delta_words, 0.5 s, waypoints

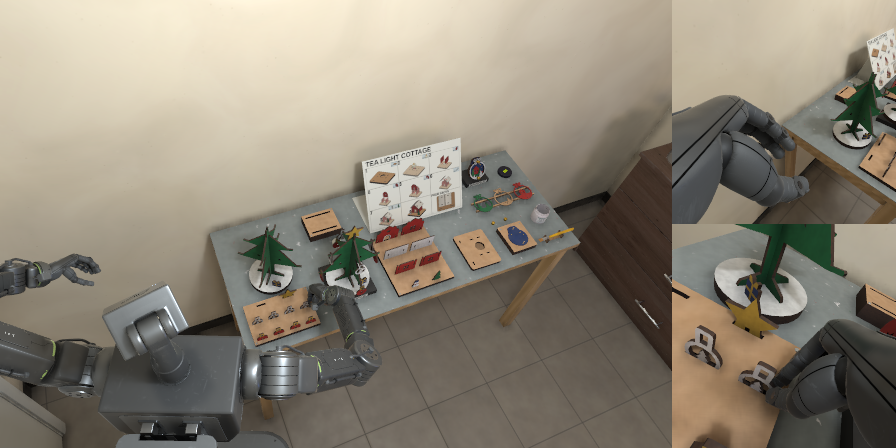R -7 1599 830, -29 95 -12, -38 0 93, 0, tips 13 32 104, 14 44 106, 6 37 57, -8 34 51, -18 34 46. L -593 1217 695, 64 76 -6, -9 0 -100, 27, tips 13 -20 105, 18 -59 106, 4 -59 105, -10 -59 102, -23 -61 92. Base. Camera 2436, 4 80 59, 100 -5 0

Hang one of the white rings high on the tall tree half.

R left 10 up 100 cw 7 tipleft 1 open 1t501505498i500498498m500500501r500501499l500500499 L right 0 open 1t500500500i500499499m500500500r500501500l500500500 B500500500
